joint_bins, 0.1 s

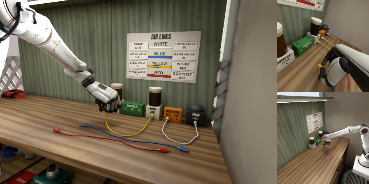R joints -21 18 96 -66 78 103, 678 81 60, 28 5 -96, 18 -98 0, 0, tips 24 51 155, 26 78 158, 9 63 91, -14 60 81, -31 59 73. Torso joints 376. Base. Camera 6 -312 329, 93 32 -19, 34 -94 4

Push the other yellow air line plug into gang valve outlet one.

131 137 117 128 137 128 0 127 129 127 128 128 128 128 129 127 128 128 128 128 128 128 128 128 128 128
